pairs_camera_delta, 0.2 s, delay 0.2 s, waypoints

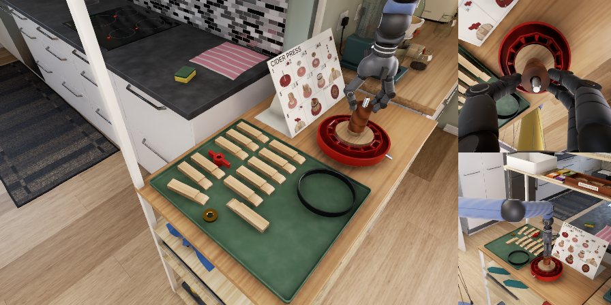R 444 -158 955, 2 72 70, 100 -3 0, 45, tips 0 -35 176, 15 33 178, -15 33 178. Base. Camera 736, -1 -72 -69

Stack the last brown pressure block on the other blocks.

position x=+0 y=+0 z=+0 rotation rx=+0.4 ry=-0.4 rz=+0.6 grip=+7 thumb thumb_x=+0 thumb_y=-4 thumb_z=+0 index index_x=+0 index_y=+4 index_z=+0 middle middle_x=+0 middle_y=+4 middle_z=+0 | base forward=+0 left=+0 turn_left=-0.1
